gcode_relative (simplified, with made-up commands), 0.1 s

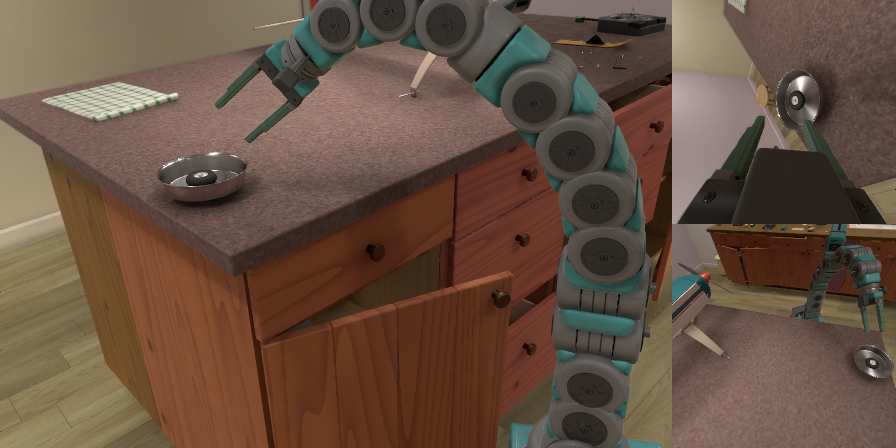R 596 -69 1050, 78 -11 -62, -62 -1 -78, 56. Camera 226 734 1308, 24 -86 -46, -97 -24 -5

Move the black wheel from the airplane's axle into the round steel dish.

M2
